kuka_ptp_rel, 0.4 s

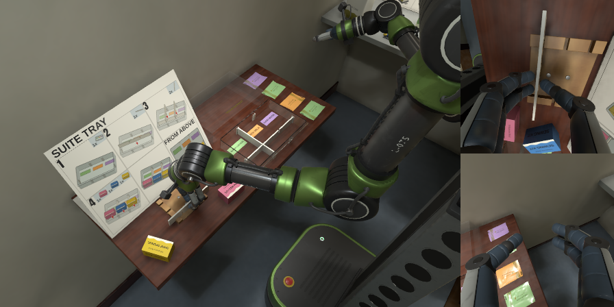R joints 30 -15 116 52 -69 55, 508 -353 221, 72 -26 -64, -34 -94 0, 44, tips 0 -31 145, 12 30 147, -12 30 147. L joints 23 -2 87 15 -54 152, 463 362 35, -10 0 -99, 99 0 -10, 8, tips 0 13 145, 12 -12 146, -12 -11 147. Torso joints 817. Base. Camera 56 664 895, 40 -47 -79, -74 -67 2

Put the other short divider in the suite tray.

R: GRIP(43.4)
L: PTP_REL {A1 -0.74, A2 -0.99, A3 5.73, A4 -0.41, A5 -4.16, A6 -1.38}
L: GRIP(0.3)
L: SET_thumb({thumb_x 0.0, thumb_y -2.2, thumb_z 0.1})
L: SET_index({index_x 0.0, index_y 4.2, index_z 0.0})
L: SET_middle({middle_x 0.0, middle_y 2.5, middle_z -0.2})
